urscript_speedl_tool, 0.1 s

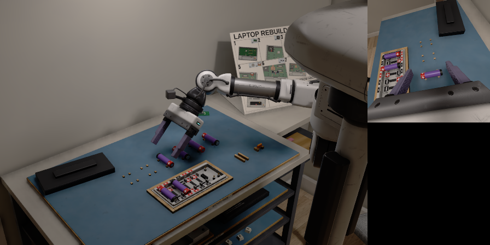R -46 662 1020, -53 72 -45, -65 -1 76, 84. Camera 732, 1 50 87, 100 -1 0

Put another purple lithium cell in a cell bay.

speedl(in_tool([-0.024, 0.000, 0.025, 0.00, 0.00, 0.00]), a=5)
rq_move(61)
